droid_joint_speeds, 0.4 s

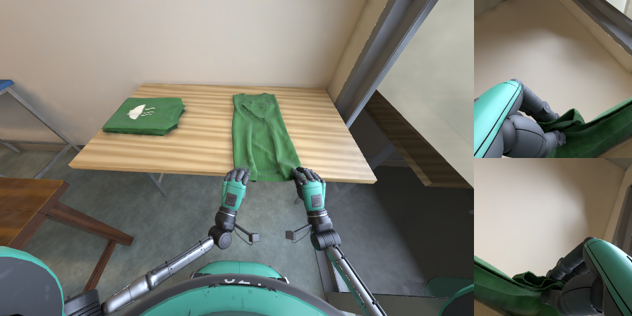R joints -20 19 -10 99 12 41 1, 445 -186 852, 94 23 -26, 25 7 97, 0, tips 15 39 126, 21 54 126, 2 51 127, -12 47 121, -27 48 109. L joints 2 21 -52 92 52 51 -45, 436 -11 849, 93 -28 -25, -24 8 -97, 0, tips 15 -39 125, 22 -52 126, 6 -51 126, -13 -47 121, -28 -49 110. Torso joints 278. Base. Head 3 46. Camera 119 4 1326, 63 4 -78, 5 -100 0

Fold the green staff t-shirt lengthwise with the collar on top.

[-0.16, 0.03, 0.11, 0.44, 0.07, -0.57, -0.03, 1.00, 0.000, 0.000, 0.000, 0.000, 0.000, 0.000, 0.000, 0.000, 0.000, 0.000, 0.000, 0.000, 0.000, 0.000, 0.000, -0.19, 0.02, 0.19, 0.45, 0.40, -0.46, -0.48, 1.00, 0.000, 0.000, 0.000, 0.000, 0.000, 0.000, 0.000, 0.000, 0.000, 0.000, 0.000, 0.000, 0.000, 0.000, 0.000, 0.000, 0.000, 0.000, 0.000, 0.00, 0.00]
